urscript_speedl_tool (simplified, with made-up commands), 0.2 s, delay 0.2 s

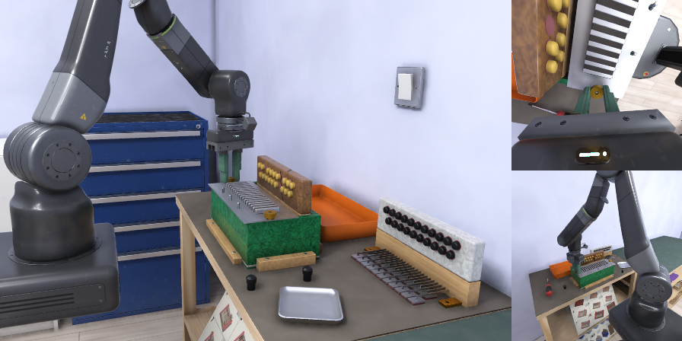R -60 275 1087, 0 100 0, -78 0 -63, 23. Base. Camera 387, 0 23 97, 100 -1 0

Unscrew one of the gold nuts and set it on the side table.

speedl(in_tool([0.000, 0.000, 0.000, 0.00, 0.01, -2.22]), a=5)
rq_move(254)
set_base([0.000, 0.000, 0.00])
